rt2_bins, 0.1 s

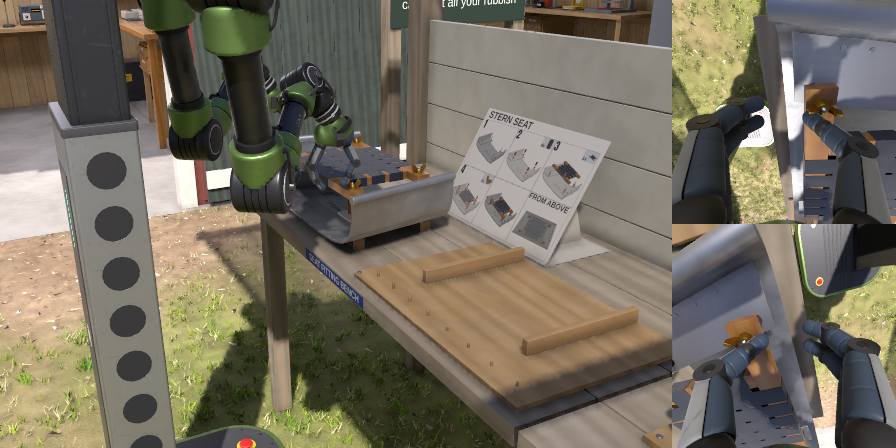R 395 101 926, -4 0 -100, -98 17 3, 37, tips 0 -25 145, 12 29 147, -12 28 147. L 400 504 928, -4 -1 -100, 98 -18 -3, 42, tips 0 29 145, 12 -29 146, -12 -29 146. Base. Camera -248 -1276 1401, 40 85 -36, 90 -43 -2

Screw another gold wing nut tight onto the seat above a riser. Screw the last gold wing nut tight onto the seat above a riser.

0 126 124 129 128 128 128 128 128 127 128 128 128 128 128 128 128 128 124 128 128 128 128 176 128 128 128 128 128 128 128 128 128 128 128 128
